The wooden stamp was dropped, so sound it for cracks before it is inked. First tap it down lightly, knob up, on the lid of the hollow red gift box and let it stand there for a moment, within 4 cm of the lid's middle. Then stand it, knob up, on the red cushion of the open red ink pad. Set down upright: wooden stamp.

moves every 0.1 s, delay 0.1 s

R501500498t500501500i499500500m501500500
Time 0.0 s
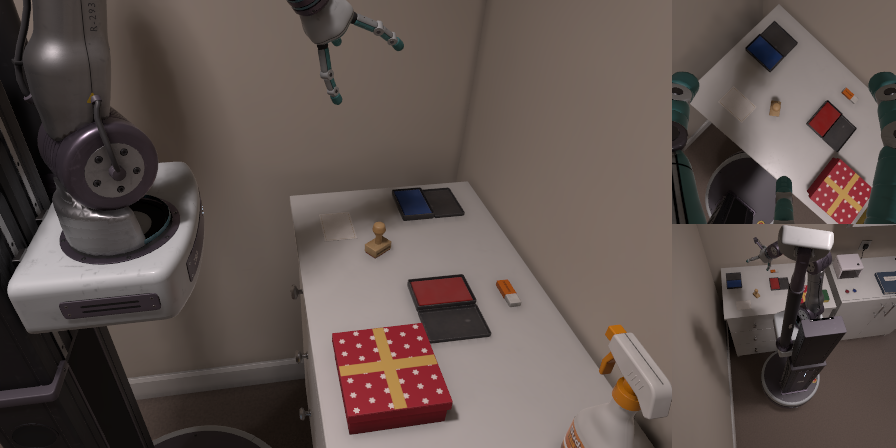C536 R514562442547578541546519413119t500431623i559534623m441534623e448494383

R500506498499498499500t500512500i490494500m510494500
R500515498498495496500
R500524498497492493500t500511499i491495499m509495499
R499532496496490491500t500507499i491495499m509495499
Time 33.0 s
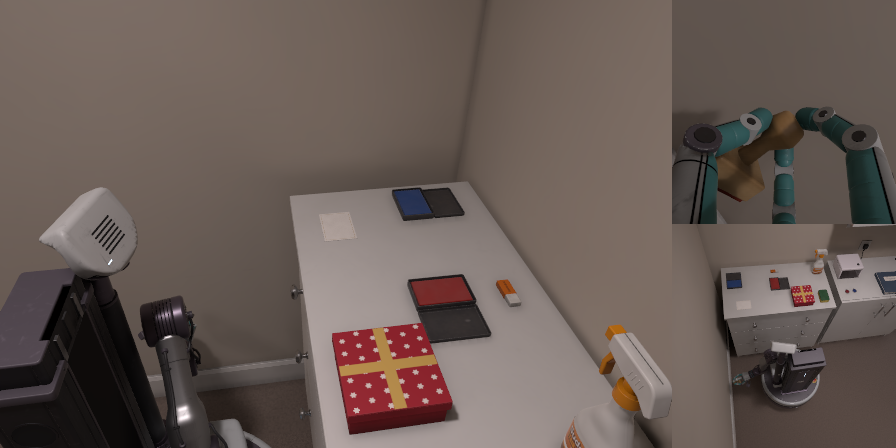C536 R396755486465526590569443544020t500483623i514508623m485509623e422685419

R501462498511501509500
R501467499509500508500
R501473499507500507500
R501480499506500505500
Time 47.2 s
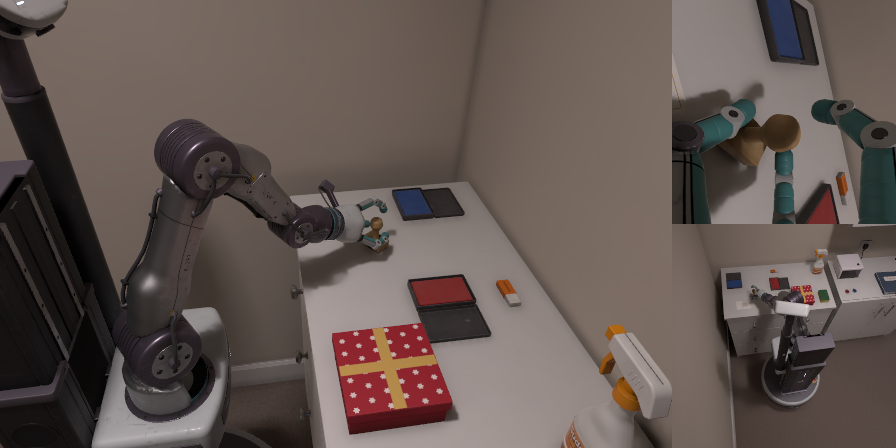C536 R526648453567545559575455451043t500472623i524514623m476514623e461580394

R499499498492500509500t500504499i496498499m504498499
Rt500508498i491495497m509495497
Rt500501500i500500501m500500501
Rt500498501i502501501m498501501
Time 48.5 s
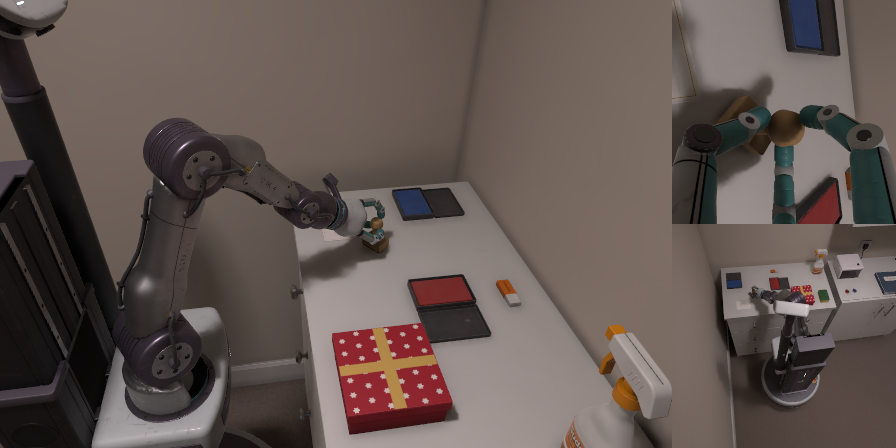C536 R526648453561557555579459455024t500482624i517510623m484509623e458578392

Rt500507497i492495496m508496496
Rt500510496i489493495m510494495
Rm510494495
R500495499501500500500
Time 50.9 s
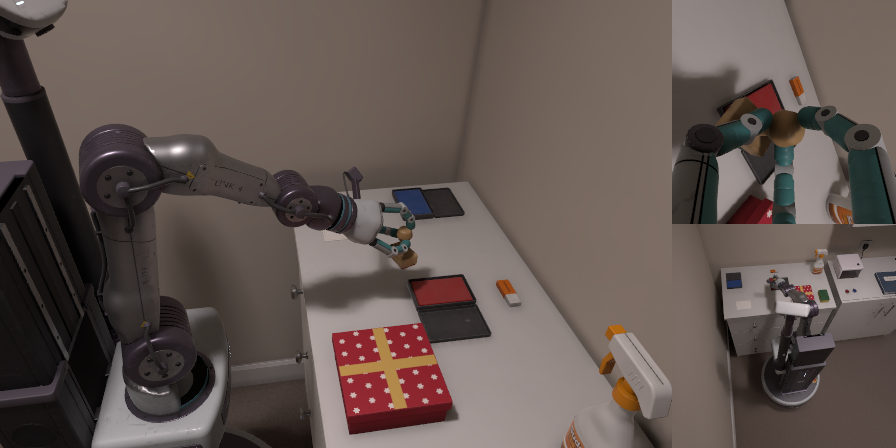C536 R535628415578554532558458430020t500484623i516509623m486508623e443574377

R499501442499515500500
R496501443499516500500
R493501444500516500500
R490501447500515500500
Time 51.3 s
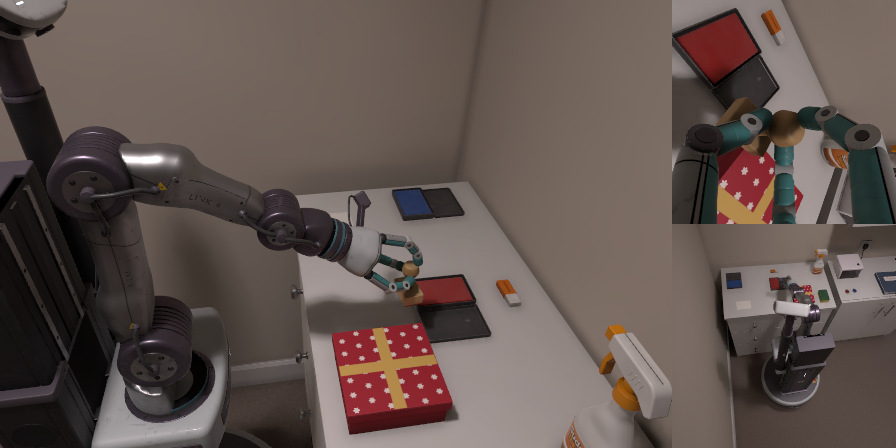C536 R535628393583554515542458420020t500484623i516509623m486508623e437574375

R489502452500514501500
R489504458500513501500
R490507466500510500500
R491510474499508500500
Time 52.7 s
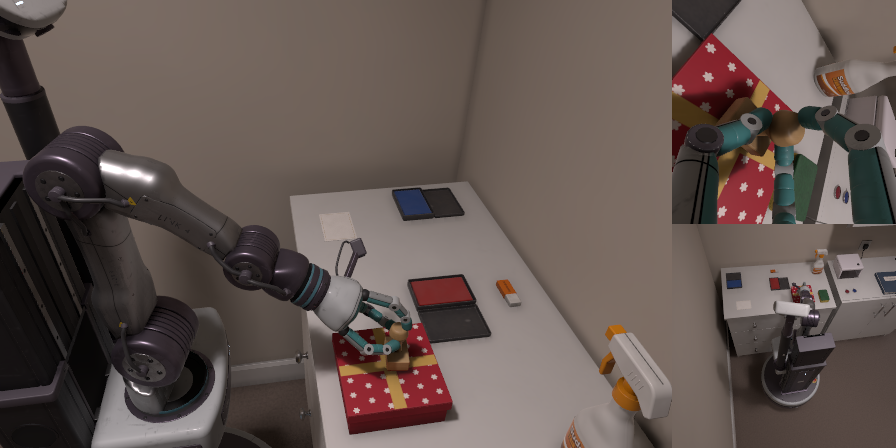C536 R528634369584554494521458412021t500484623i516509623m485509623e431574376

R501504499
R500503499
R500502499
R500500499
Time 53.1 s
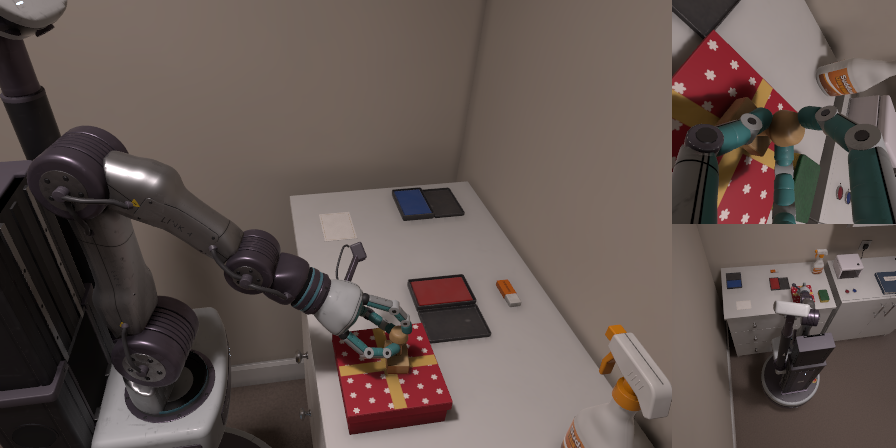C536 R528635369584554494521458412021t500484623i516509623m485508623e432574375

Ri489493495m510494495
R501500499
hold
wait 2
Ri490494495m509495495
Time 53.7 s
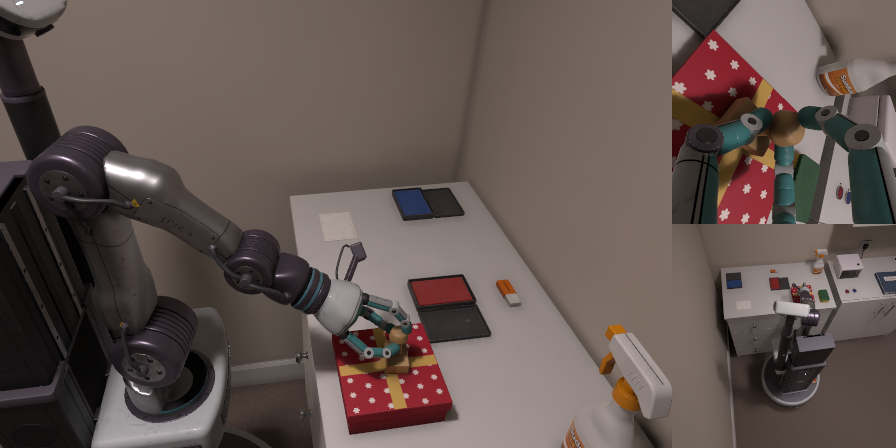C536 R528635369584554494521458412021t500484623i516509623m485508623e432574376

Rt500503499i496497498m504498498
Rt500499500i501500500m499500500
Rt500497500i502501500m498501500
Rt500496500i504502500m496502500
Rt500489500i508505500m491505500
Rt500491500i507504500m493504500
Ri504502500
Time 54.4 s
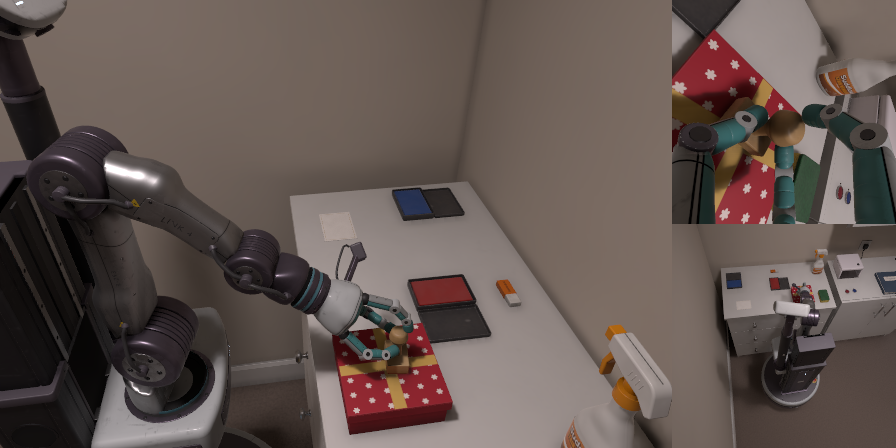C536 R528635369584554494521458412031t500478624i520512623m481511623e432574375

Rt500499500
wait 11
R500501499
hold
hold
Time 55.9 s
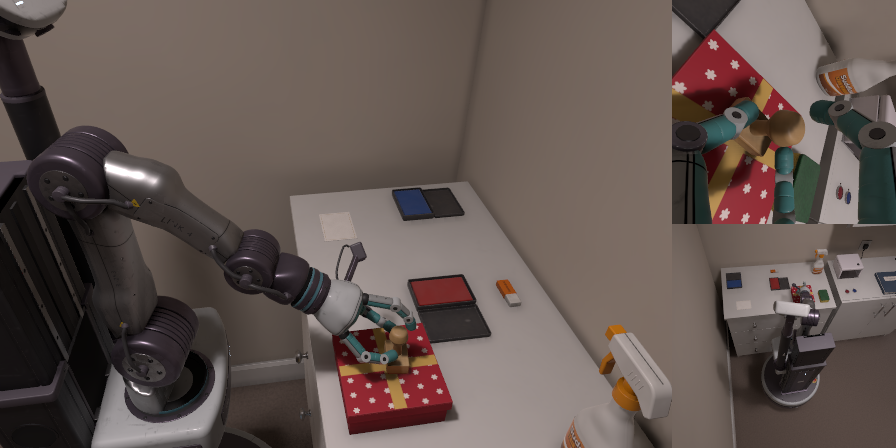C536 R528636369584554494521458412041t500473623i524514623m476514623e432574375

R502500499t500503500i498499500m502499500
Rt500504499i496498499m503498499
Rt500508497i491495497m508495497
Rt500505500i496498500m504498500
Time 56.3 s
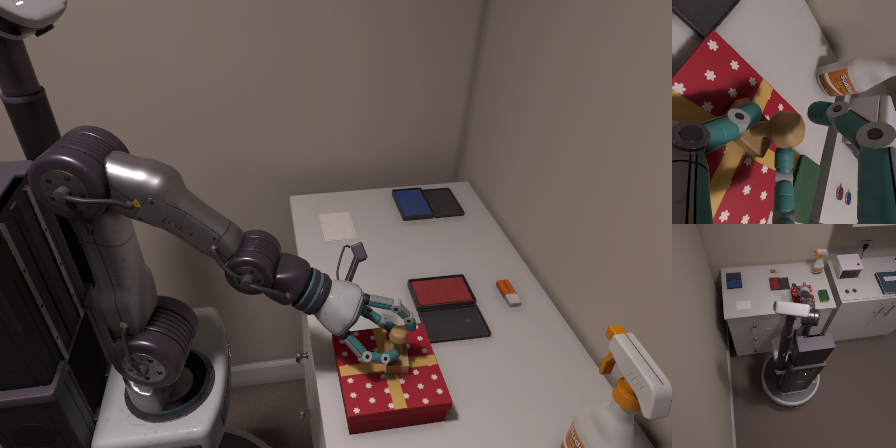C536 R529636369584554494521458412036t500476623i522513623m478513622e433574375

Ri497499501m502499501
Rt500502502i499499502m501499502
Rt500504501i497498501m503499501
Rt500505500i496498500m504498500
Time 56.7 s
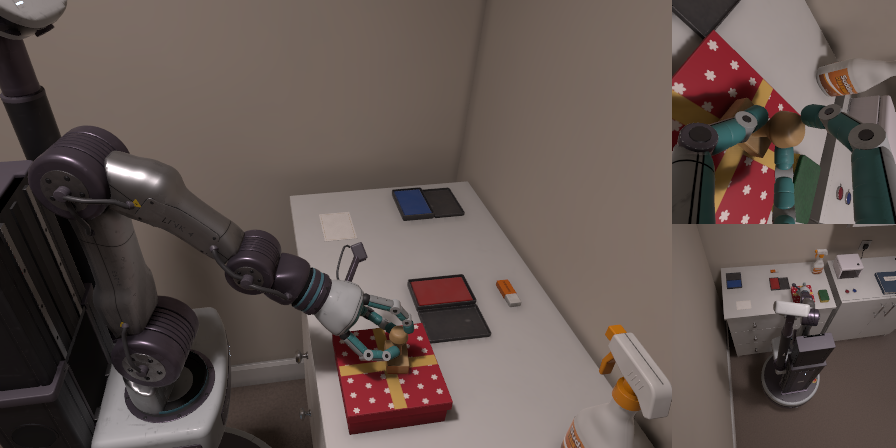C536 R529636369584554494521458412027t500480624i518510623m482510623e433574375

Rt500506500i499500500m504497500
Rt500501499m504497500
Rt500505498i494496497m504497498
Rt500509496i487493494m509495495
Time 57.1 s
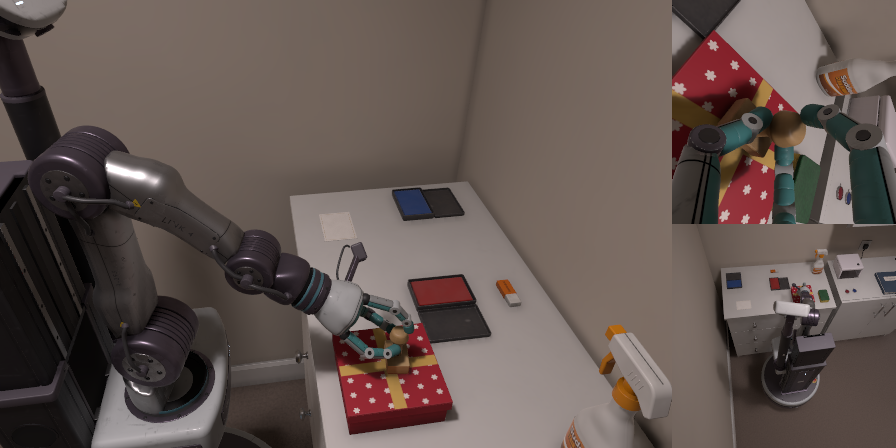C536 R529636369584554494521458412024t500483624i518510624m484509624e433574375

Rt500510496i487492494m510494494
R501499499
R502493501500499499500
R505487505500498498500i489493495
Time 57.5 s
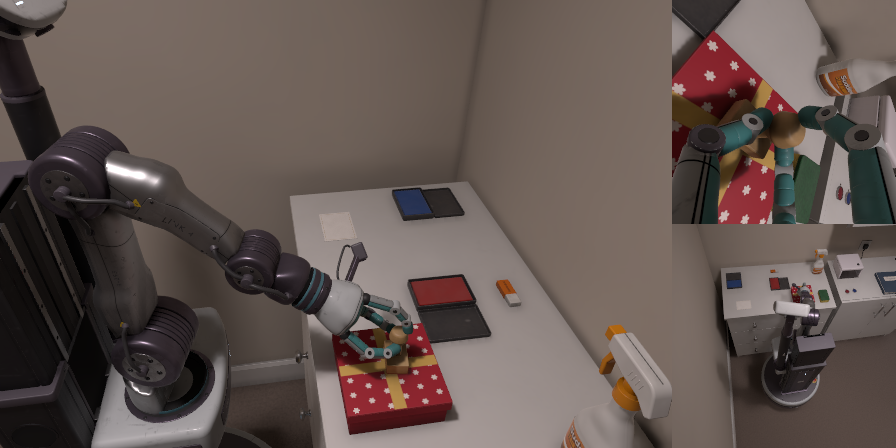C536 R529635369584554494521458412021t500484624i516509623m485509623e433574375

R514486513500495498500
R522488522500492498500
R529492533500490498500
R532496541500488499500t500510495i487492494m511494495
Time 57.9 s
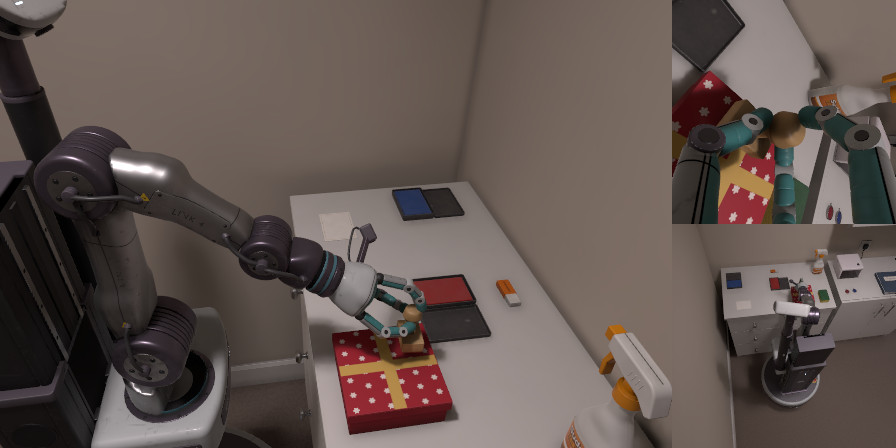C536 R535630376586551501526457414021t500484624i516509623m485509623e435574375

R532499547500487500500t500511495i486492493m512493494
R530500550500487500500t500512494i484491492m514493493
R526501552501487499500
R522504552501488499500
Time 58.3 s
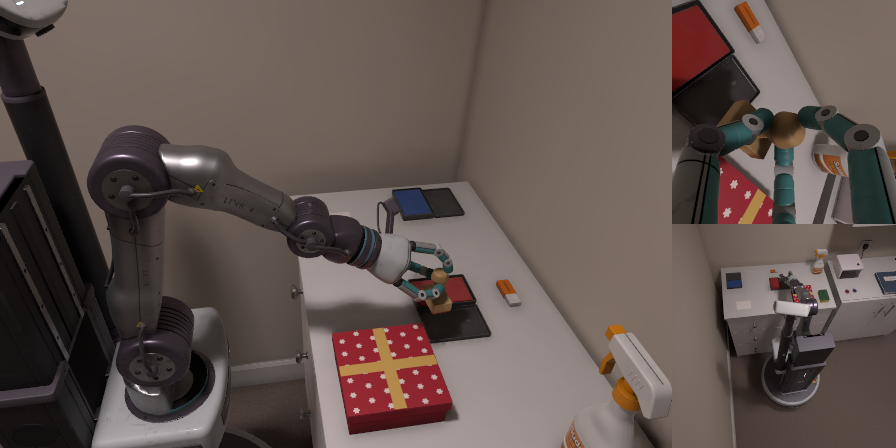C536 R548629396584551516541457420021t500484623i516509623m485509623e447574376

R517512547500489500500
R513519539500491500500
R508523528501494499500
R503524517501496499500
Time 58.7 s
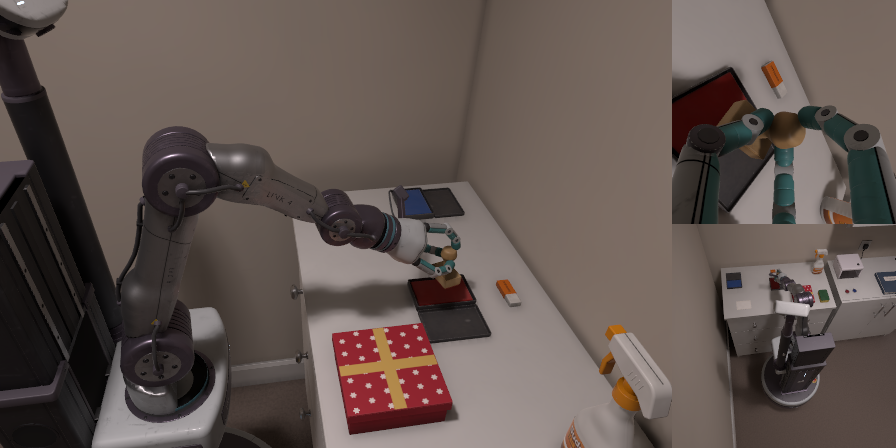C536 R554635414582551527552457426021t500485623i516509623m485509623e459577381

R500520508t500510495i487492493m512494494
R500515503t500508496i489494495m510495495
R500508500m510495495
Rm510495495
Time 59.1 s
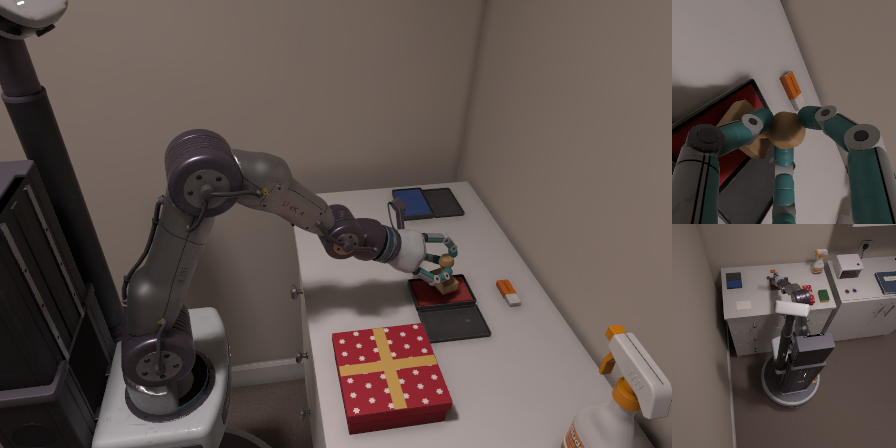C536 R554643417581551529553457427021t500484623i516509623m485509623e465579384

Rm510495495
R499499499
hold
R500501499
R500503498
R500503498
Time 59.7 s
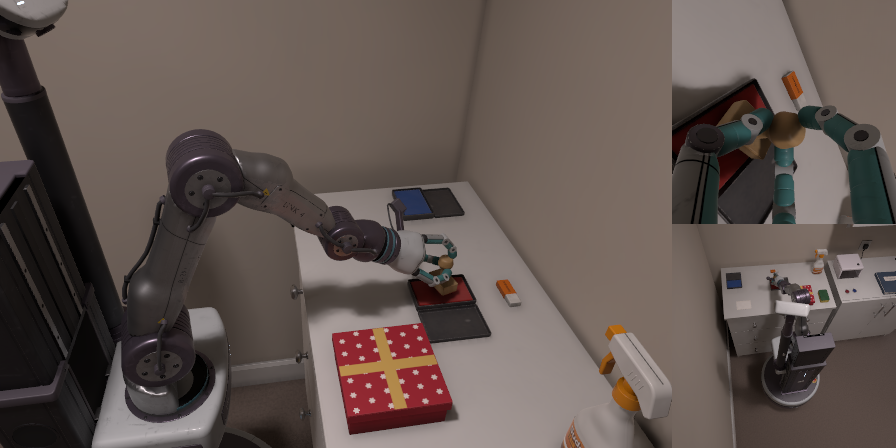C536 R554643417581550530553457427021t500484623i516509623m485509623e466579384

R499503498
R499503499
R500502499
R500502499
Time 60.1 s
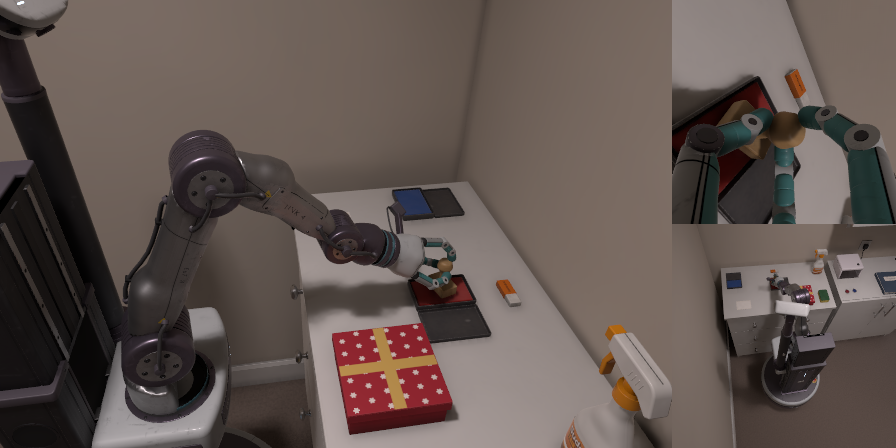C536 R554645417581550529553457427021t500484623i516509623m485509623e466579385

R500502498
R500502499
R500499499
R500499499i488493494m511495495
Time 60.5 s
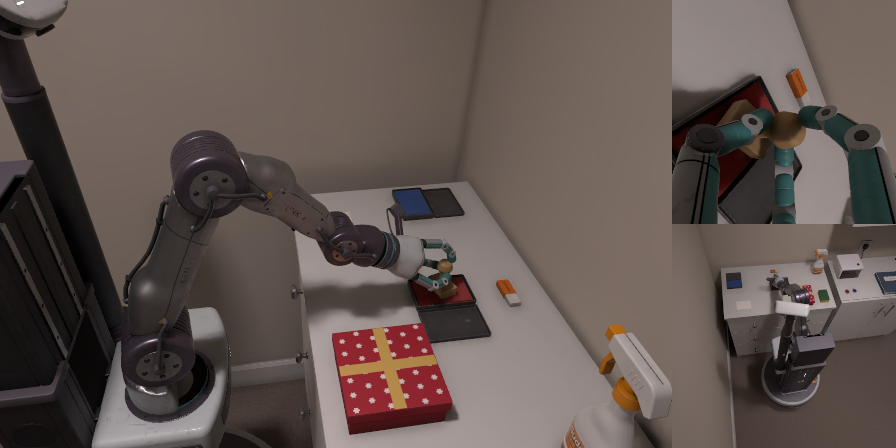C536 R554645417581550529553457427021t500484623i516509623m485509623e467580385

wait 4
Rt500506498i492495497m507497497
Rt500501499i498499499m502499499
Rt500498500i501501500m499501500
Rt500496500i503502500m497502500
Rt500493500i505503500m494503500
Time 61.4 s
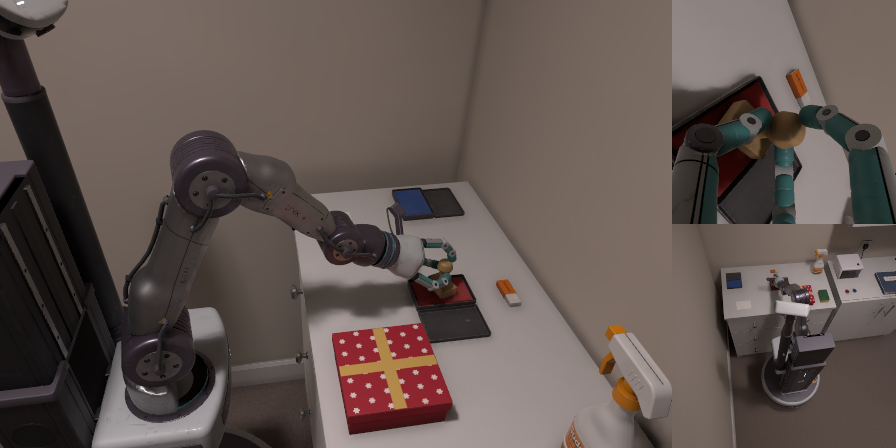C536 R554645417581550529553457427023t500483623i517510624m484509623e467580385

Rt500489500i509505500m490506500
Ri506503500m493504500
Rt500495500
hold
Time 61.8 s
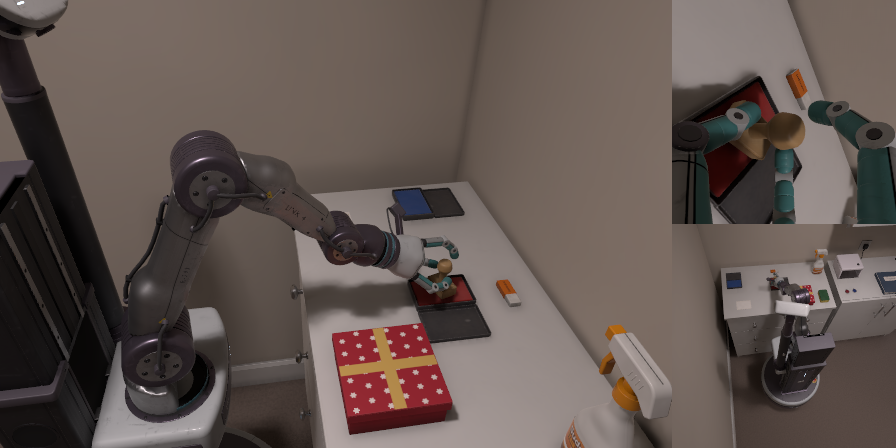C536 R554645417581550529553457427041t500473623i524514624m476514623e467580385

hold
R498498498t500492500i507504499m493504500
R493493496
R487485494
R482477493t500494500i505503500m495503500
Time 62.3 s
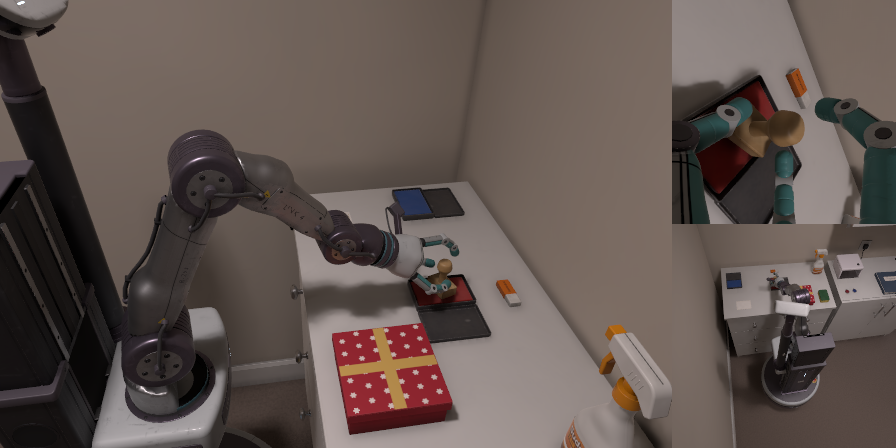C536 R553644417581551529553457427054t500466623i529517623m471517623e465579384

R479471492t500493500i506504500m493504500
R478467492
R479466492t500494500i506504500m494504500
R482469493
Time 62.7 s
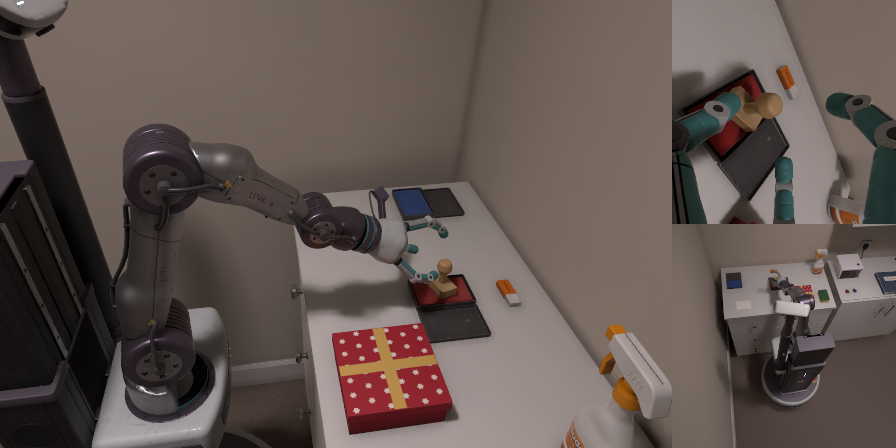C536 R546635414581550529553457427067t500459623i534520623m465520623e452575380

R486475494t500494500i506503500m495503500
R490481495
R494486496
R497493498
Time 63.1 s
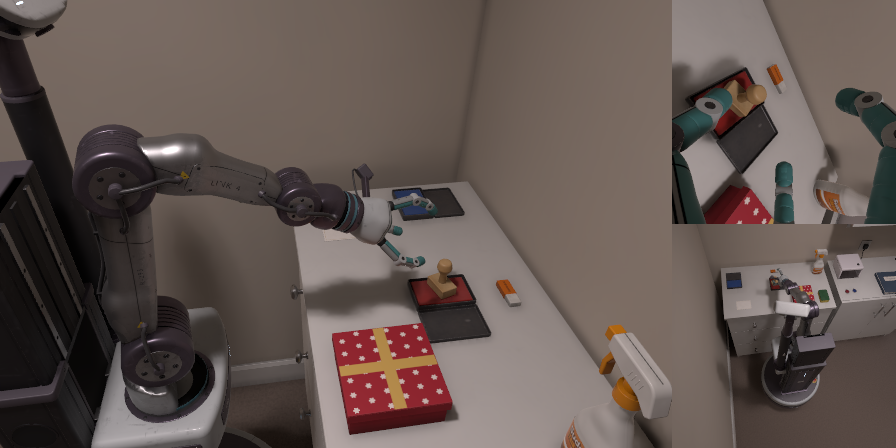C536 R538622411581550530553457427081t500452623i541524623m459524623e442574376

hold
hold
hold
hold
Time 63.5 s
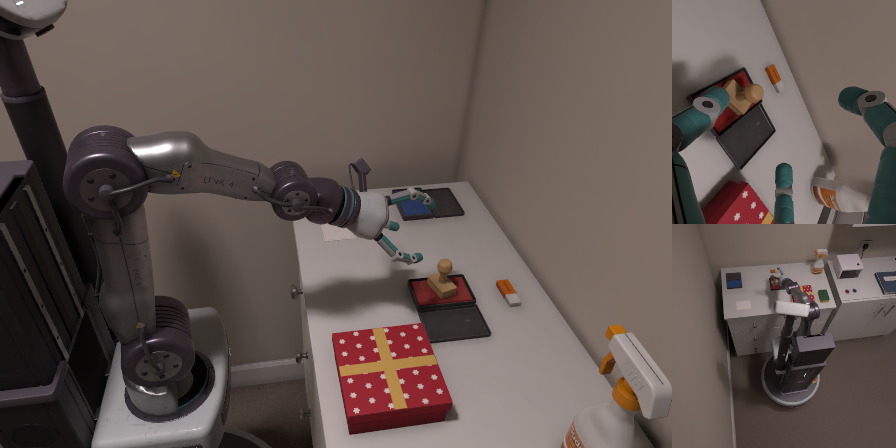C536 R537620411581550530553457427083t500451623i542524623m458524623e440574375

hold
hold
hold
hold
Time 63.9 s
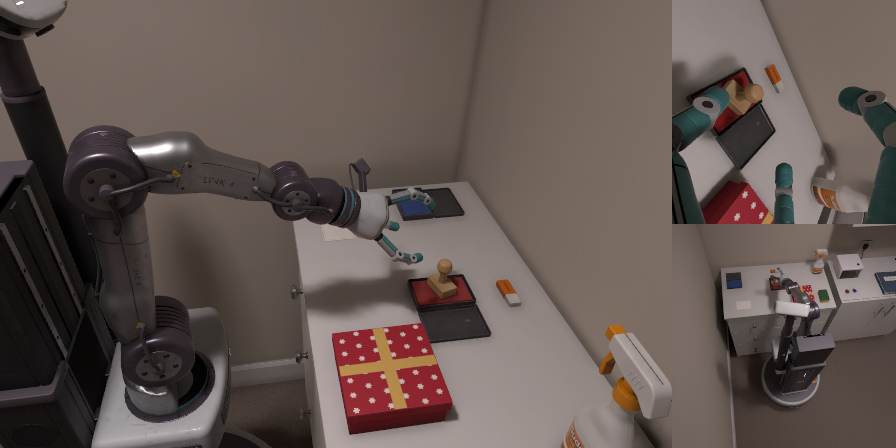C536 R537620411581550530553457427083t500451623i542524623m458524623e440574375

hold
hold
hold
hold
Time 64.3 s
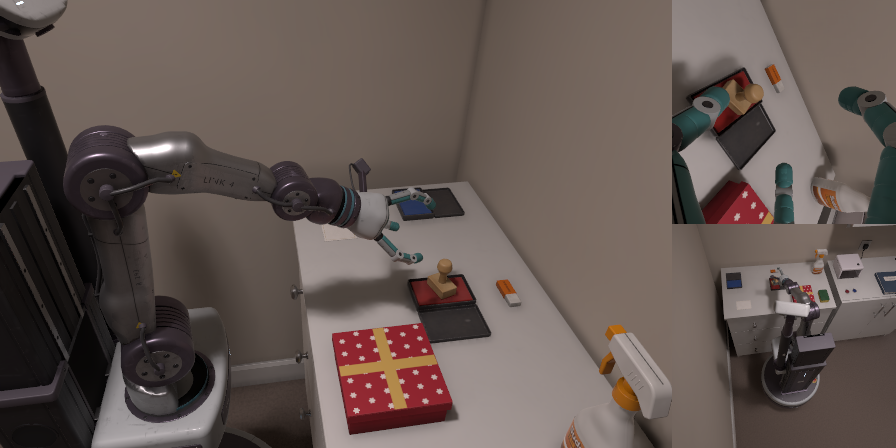C536 R537620411581550530553457427083t500451623i542524623m458524623e440574375

done
